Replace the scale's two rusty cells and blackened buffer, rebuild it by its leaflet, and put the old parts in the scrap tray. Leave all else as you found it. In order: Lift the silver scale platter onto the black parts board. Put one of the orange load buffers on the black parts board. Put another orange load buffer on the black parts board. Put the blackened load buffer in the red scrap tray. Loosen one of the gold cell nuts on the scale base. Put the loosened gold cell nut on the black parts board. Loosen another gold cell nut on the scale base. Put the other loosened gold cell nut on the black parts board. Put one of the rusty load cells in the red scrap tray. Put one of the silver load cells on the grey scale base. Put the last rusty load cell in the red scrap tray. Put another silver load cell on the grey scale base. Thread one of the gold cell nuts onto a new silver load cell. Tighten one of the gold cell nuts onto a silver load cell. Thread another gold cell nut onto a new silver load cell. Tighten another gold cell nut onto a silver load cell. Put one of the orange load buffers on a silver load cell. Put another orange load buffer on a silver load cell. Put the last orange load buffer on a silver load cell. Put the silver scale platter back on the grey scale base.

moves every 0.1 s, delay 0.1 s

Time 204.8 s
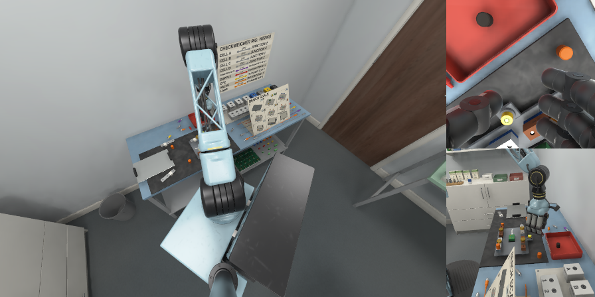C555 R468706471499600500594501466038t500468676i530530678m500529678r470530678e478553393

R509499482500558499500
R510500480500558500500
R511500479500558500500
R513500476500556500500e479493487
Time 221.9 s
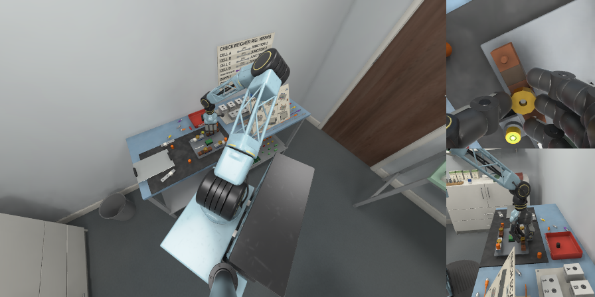C555 R477719452500600500522500403023t500479676i530515677m500525679r470515677e549578398

R499501499500466500500t500500499m500500501
R499501499500477500500t500499499i500501500r500501500
R500501499500489500500t500499500m500501500
Rt500499500i500502500r500502500
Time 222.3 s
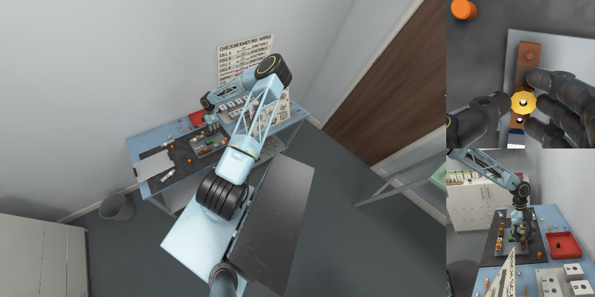C555 R477720452500600500561500420026t500477675i530515677m500527680r470515677e552580398

Rt500498500i500503500m500501499r500503500
Rt500494500i500507500m500505499r500507500
Rt500491500i500511501m500505499r500510501
Rm500502499r500509501
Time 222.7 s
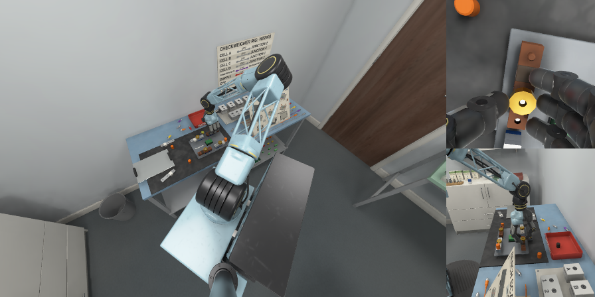C555 R477720452500600500561500421033t500474675i530520677m500530679r470520677e552580398

Rt500497501i500506501m500499500r500506501
R499499500500501500500m500498499
R499495500500504500500t500501500r500502500
R500491500500510500500i500501500
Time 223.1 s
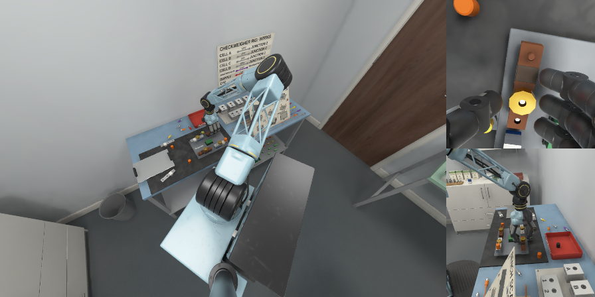C555 R477719452500600500560500420038t500469676i530528678m500530678r470527678e552580398

R501491500500523500500m500499500e498491497
R501494500500535500500
R500497500500543500500
R500499500500545500500e486486500
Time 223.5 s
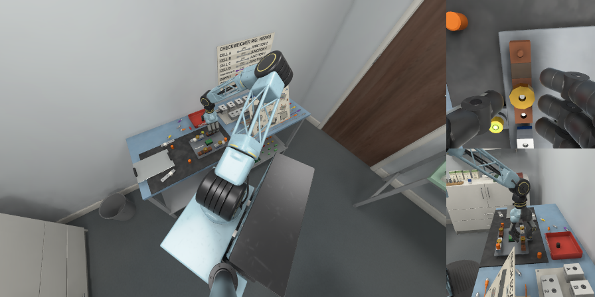C555 R477716452500600500528500404036t500470676i530528678m500529678r470528678e548574397

R500500499499546500500
R502500500499546500500
R500499500500546500500e482486500
R500500500500547500500
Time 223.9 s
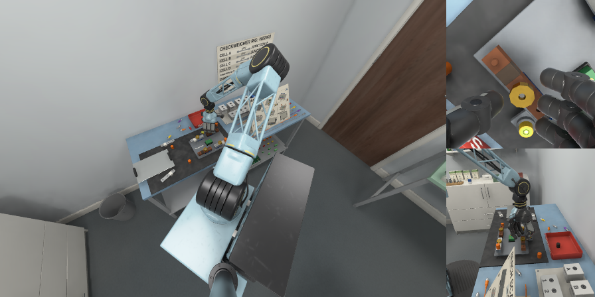C555 R478717452500600500464500407036t500470676i530528678m500528678r470528678e542569397

R501500499500548500500
R501500500500548500500e481486499
R500499499500547500500
R501499499500548500500
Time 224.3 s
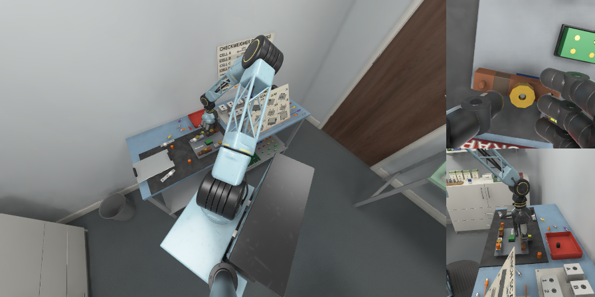C555 R478717452500600500413500450036t500470676i530528678m500528678r470529678e535563397

R500499499500549500500e477486498
R499500499500549500500
R500500499500550500500
R500500499500551500500
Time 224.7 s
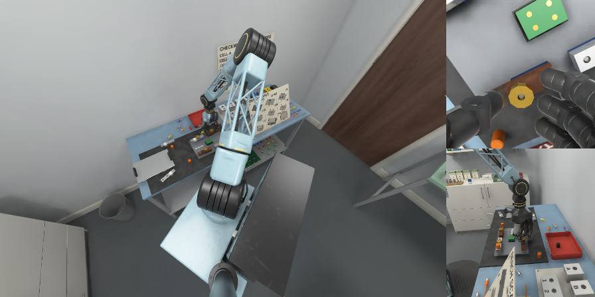C555 R478717452500600500401500517036t500470676i530528678m500528678r470529678e524557396

R499499499500552500500e474489498
R500500499500553500500
R500500499500554500500
R499500499500555500500
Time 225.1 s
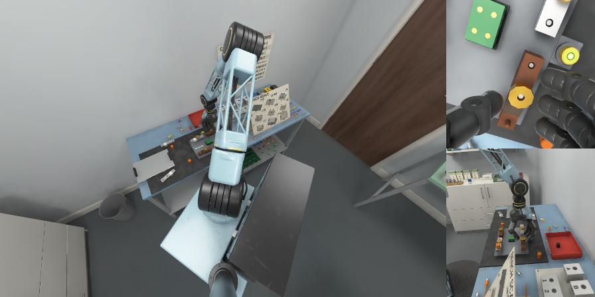C555 R478717451500600500439500579036t500470676i530528678m500528678r470529678e512553395

R498499499500556500500
R499499500500558500500e471494497
R499500499500559500500
R499500500500560500500
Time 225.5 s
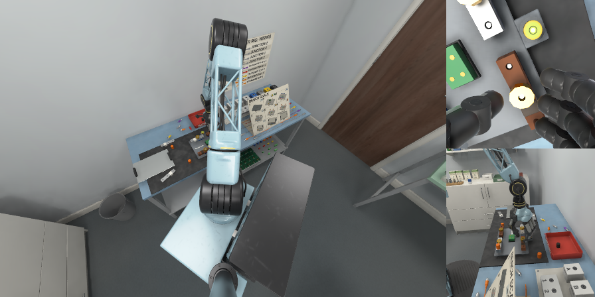C555 R478717451500600500515500599036t500470676i530528678m500528678r470529678e500550393

R499499500500560500500
R499500501500560500500
R500500501500559500500e470499497
R499500501500559500500
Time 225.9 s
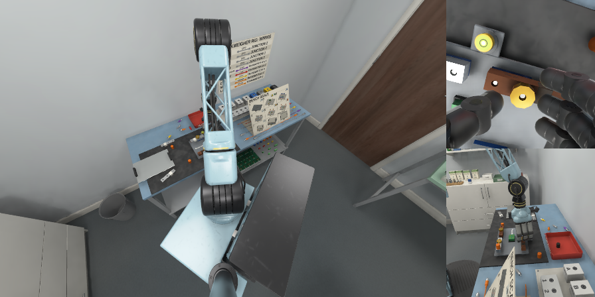C555 R477717451499600500585500553036t500470676i530528678m500528678r470529678e487549392

R500500501500560499500e470501496
R500500501500560499500
R500500501500559500500
R500499501500559500500
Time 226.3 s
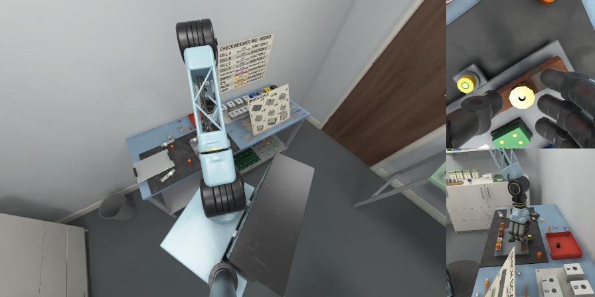C555 R477717452499600500592500462036t500470676i530528678m500528678r470529678e476550390

R501500500500560499500
R500500500500559499500e468507494
R500501500500557499500
R502503500501552500500
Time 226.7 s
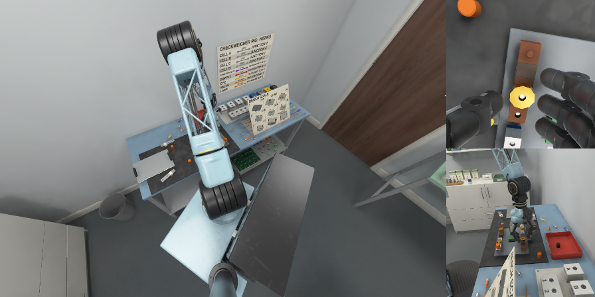C555 R477717452500600500543500410036t500470676i530528678m500528678r470529678e463553388

R501508500501545500500t500501500i500499500r500499500
R501509500500532500500t500504500i500496500m500496500r500496500e475515500
R500507500500518499500t500508500i500492500m500492500r500492500e478513500
R500503500500508499500t500510500i500490500m500490500r500490500e487507499
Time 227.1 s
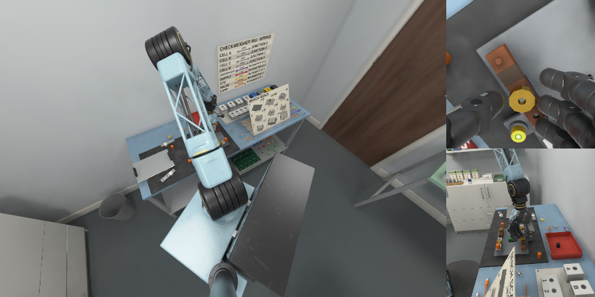C555 R478719452499600500488500401032t500472676i530526678m500527678r470526678e453558387

Rt500500499i500501500m500500499r500501500
Rt500500499i500502500m500500499r500503500
Rt500503498i500502499m500498498r500502499
Rt500505498i500499499r500499499
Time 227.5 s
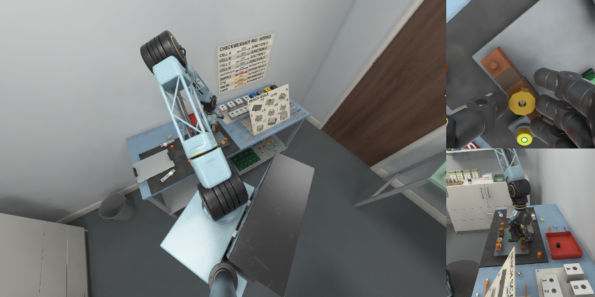C555 R478720452500600500483500401027t500476675i530523678m500526678r470524678e452558387

Rt500507498i500496499m500494499r500496499
R499500500500497500500
R499500500500489500500t500505499
R499499500500478500500t500505499m500493499
R499499499500462500500t500504499
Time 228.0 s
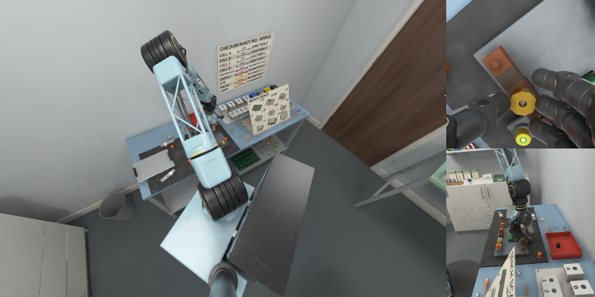C555 R478720452500600500493500400025t500478674i530519677m500525678r470520677e454558388

R499500499500450500500t500505499i500499500m500493498r500499500
R498500499499444500500
R498500499499444500500t500506498i500499500m500493498r500498500
R498500499500444500500i500499500
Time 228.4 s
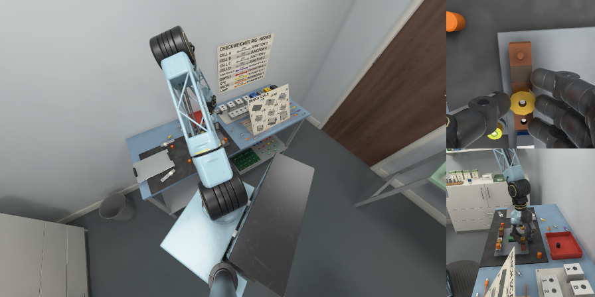C555 R477720452501600500559500419024t500478675i530519677m500525678r470519677e464554390

R499500499500444501500m500492498e534493506
R500500499500444501500i500499500m500491498
R501500499499444500500t500505499
R500500499500444500500
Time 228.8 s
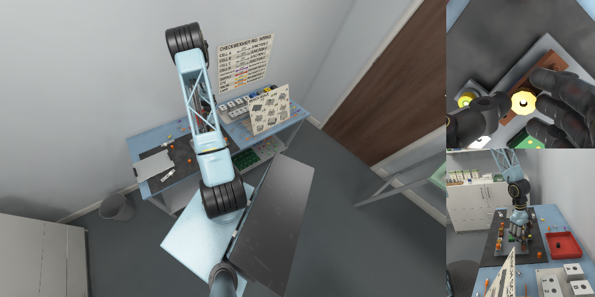C555 R477720452500600500599500485024t500478675i530518677m500525678r470518677e476552392

R500500499500444500500e533498505
R501500499500444501500
R501500500499444500500
R501501500500444500500
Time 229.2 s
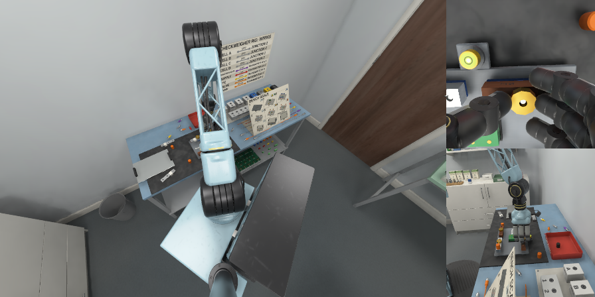C555 R477720451500600500580500561024t500478675i530517677m500525679r470518677e488551393

R501501500500444500500
R501500500500445501500
R501501500499445500500
R501501500500444500500t500507498i500499500r500499500e534506504
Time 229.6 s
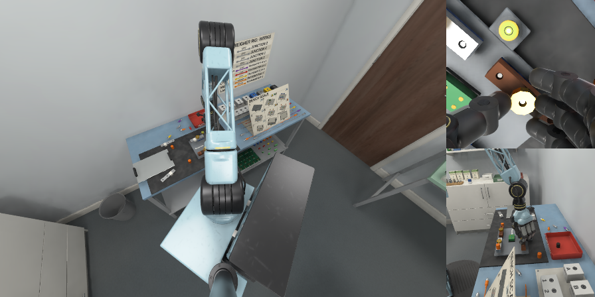C555 R477720451500600500513500599024t500478675i530517677m500525679r470518677e499552395

R501501500500444500500
R501500501500444501500
R500501501499444500500
R500501501500445500500
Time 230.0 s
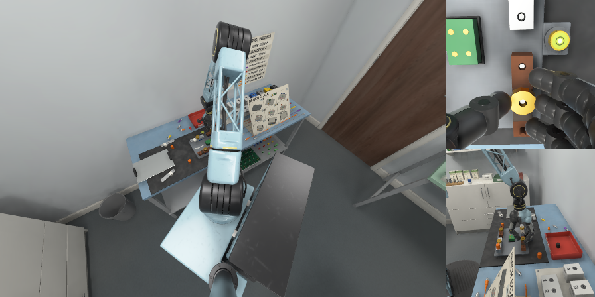C555 R478719451500600500438500578024t500478675i530516677m500525679r470517677e513555396

R500501501500447500500
R500501501500447500500e532513503
R499501501500447500500
R499501501500448501500
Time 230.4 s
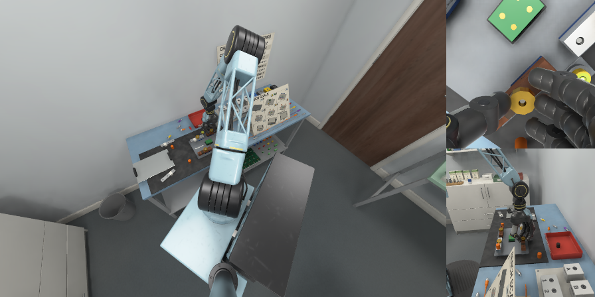C555 R478719452501600500401500514024t500478675i530516677m500525679r470517677e524560397

R499501501499449500500
R499501501500450500500e526516502
R499501501500451500500
R499501500500452500500
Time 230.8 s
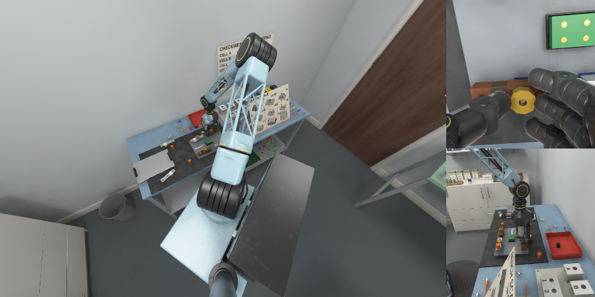C555 R478719452500600500417500445023t500478675i530516677m500525679r470517677e535565398

R498501500500452500500m500490497e523518501
R498501499500453500500e528522501
R499501499499454500500
R499501499499454500500
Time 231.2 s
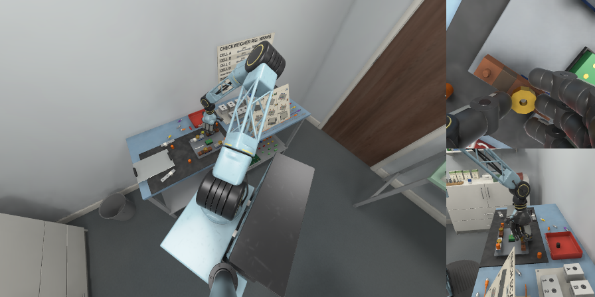C555 R478719452500600501469501405023t500479675i530516677m500525679r470517677e544573398

R498501499500454500500e516516500
R499501499500454501500
R499501499500457500500t500504499m500494498
R499501499500464500500t500501500m500499500
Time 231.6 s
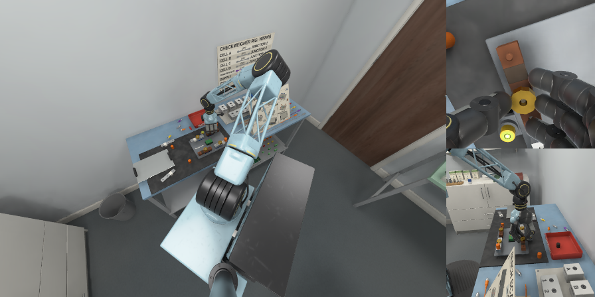C555 R477719452500600500533500406023t500479675i530516677m500525679r470517677e550578398

R500501499500473500500t500499500i500501500m500501500r500501500e508509500
R500501499500486500500
Rt500499500i500502500r500502500
R499500499500500500500t500499500i500502500m500501500r500502500
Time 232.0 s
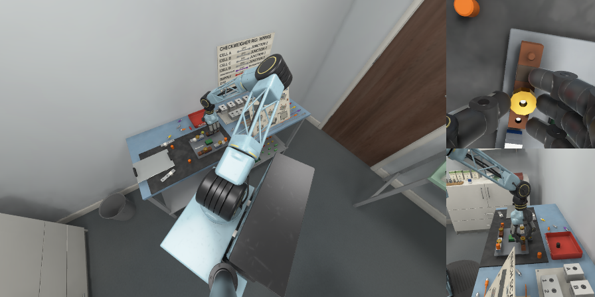C555 R477719452500600500561500421027t500477676i530517677m500527679r470518677e552580398

Rt500496500i500505500m500504500r500505500
Rt500492500i500509501m500505500r500508501
R500500500i500508501m500503499r500508501
Rt500496500i500506501m500500499
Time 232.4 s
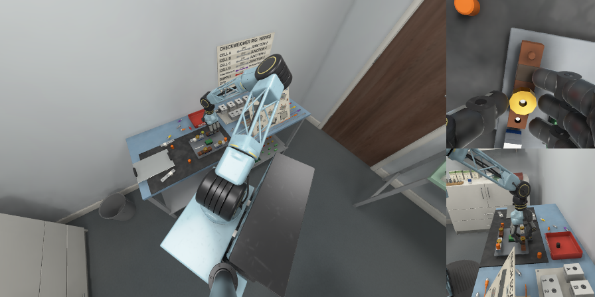C555 R477719452500600500561500421036t500472676i530524677m500531679r470524677e552580398

Rm500498499
R500497500500503500500m500498500
R500492500500507500500i500501500r500501500
R501491500500519500500
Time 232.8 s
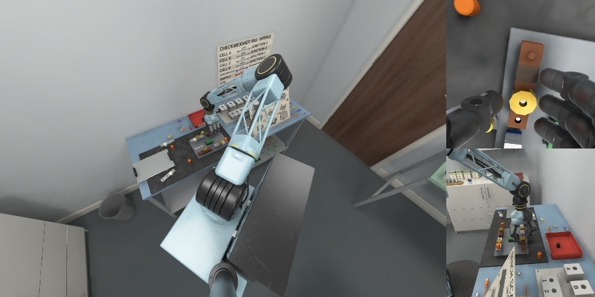C555 R477719452500600500559500419037t500469676i530528678m500529678r470527678e552579398

R501493500500532500500e494488498
R501497500500541500500e490487499
R500498500500545500500
R500500500500546500500e485486500
